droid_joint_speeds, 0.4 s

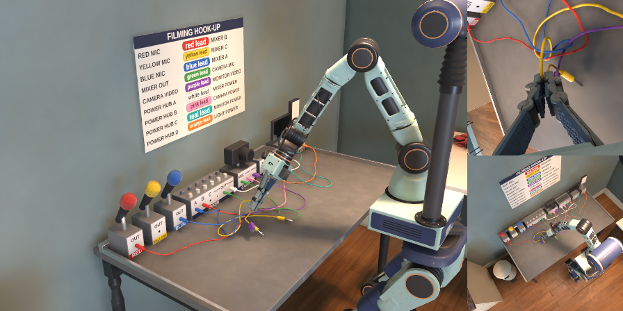R joints -26 25 -8 126 -93 -29 125, 462 280 112, 25 55 -79, -1 -82 -57, 2. Torso joints 333. Base. Camera -370 1453 899, 57 -73 -39, -79 -61 -3

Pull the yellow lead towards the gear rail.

[-0.45, -0.14, 0.09, 0.05, 1.05, 0.85, 0.25, 1.00, 0.000, 0.000, 0.000, 0.000]
